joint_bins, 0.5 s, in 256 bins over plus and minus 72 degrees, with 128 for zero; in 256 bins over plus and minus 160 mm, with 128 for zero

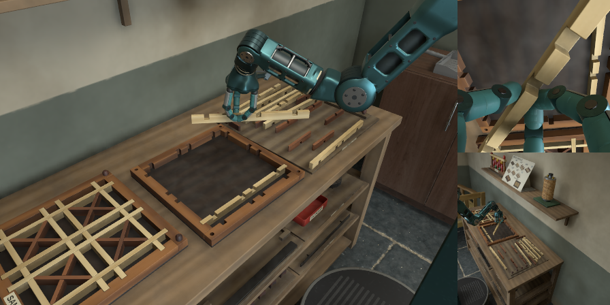R joints -25 24 90 -30 -90 -118, 529 169 198, 5 14 -99, -76 64 5, 7, tips 0 -22 151, 6 3 149, -5 3 149. Torso joints 821. Base. Camera -88 831 745, 56 -57 -60, -72 -70 0

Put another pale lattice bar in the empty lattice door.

117 140 113 143 151 95 11 128 128 128 128 128 128 128 128 128 128 128 128 128
